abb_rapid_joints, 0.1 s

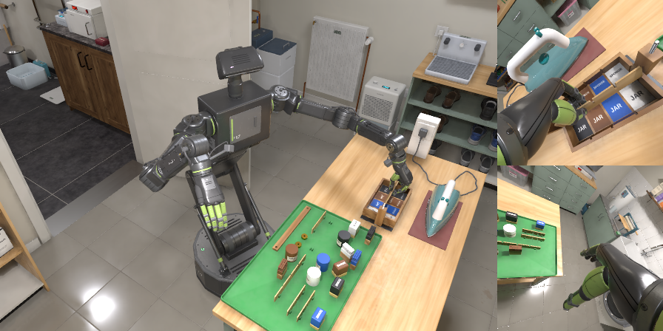R joints 86 56 -39 89 62 -105 26, 521 -398 350, 0 0 -100, 99 -16 0, 96, tips 15 -12 123, 21 106 124, 4 106 125, -13 107 122, -28 104 102. L joints 70 45 -55 55 59 -78 23, 609 431 77, -26 -10 -96, -91 -31 28, 0, tips 16 -41 124, 24 -55 125, 7 -54 126, -10 -43 56, -22 -42 51. Torso joints 432. Base. Camera 1278 -803 1256, -63 44 -64, 57 82 0
T_ROB_R: MoveAbsJ [85.7,56.3,-39.0,88.9,62.0,-105.4,26.2], vmax, fine, tool0;
T_ROB_R: g_MoveTo 96.0;
T_ROB_R: Set_thumb [15.0,-12.0,123.1];
T_ROB_R: Set_index [21.1,105.6,124.2];
T_ROB_R: Set_middle [3.9,106.3,125.3];
T_ROB_R: Set_ring [-12.5,106.7,121.6];
T_ROB_R: Set_little [-28.2,104.4,102.2];
T_ROB_L: MoveAbsJ [69.9,45.4,-54.7,55.1,59.3,-78.4,22.9], vmax, fine, tool0;
T_ROB_L: g_MoveTo 0.0;
T_ROB_L: Set_thumb [15.8,-41.4,124.0];
T_ROB_L: Set_index [24.2,-55.1,125.4];
T_ROB_L: Set_middle [6.9,-54.5,125.6];
T_ROB_L: Set_ring [-10.1,-43.2,55.7];
T_ROB_L: Set_little [-22.0,-42.1,50.8];
Set_torso [432.1];
Set_base [0.0,0.0,0.0];

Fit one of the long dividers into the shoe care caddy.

T_ROB_L: MoveAbsJ [69.4,45.3,-54.5,54.8,59.5,-77.7,22.7], vmax, fine, tool0;
T_ROB_L: Set_thumb [16.4,-55.4,119.1];
T_ROB_L: Set_index [21.8,-47.1,122.7];
T_ROB_L: Set_middle [6.0,-46.7,121.7];
T_ROB_L: Set_ring [-10.2,-43.5,55.6];
T_ROB_L: Set_little [-21.3,-41.3,51.4];
